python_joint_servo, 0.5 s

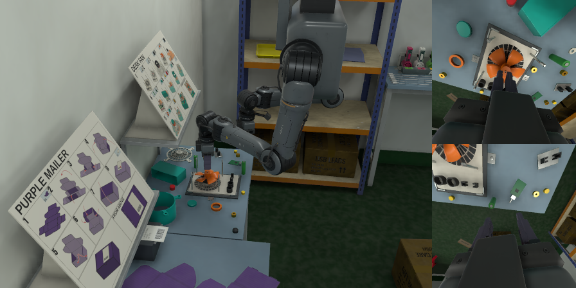R joints -32 5 -12 128 -25 -96 19, 226 -157 136, 0 0 -100, 32 -95 0, 54. L joints 4 -2 -40 92 7 -95 46, 373 -8 104, 1 0 -100, 22 -98 0, 8. Torso joints 601. Base. Camera 101 1527 1134, 13 -85 -51, -99 -15 0
right.servo_j([-0.557, 0.084, -0.217, 2.229, -0.431, -1.678, 0.336])
right.gripper.move(0.054)
left.servo_j([0.066, -0.030, -0.693, 1.601, 0.120, -1.666, 0.796])
left.gripper.move(0.008)
torso.move(0.601)
base.move(0.000, 0.000, 0.000)

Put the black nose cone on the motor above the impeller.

right.servo_j([-0.557, 0.085, -0.217, 2.228, -0.431, -1.678, 0.336])
left.servo_j([-0.161, 0.168, -0.588, 1.959, 0.015, -1.676, 0.746])
left.gripper.move(0.009)
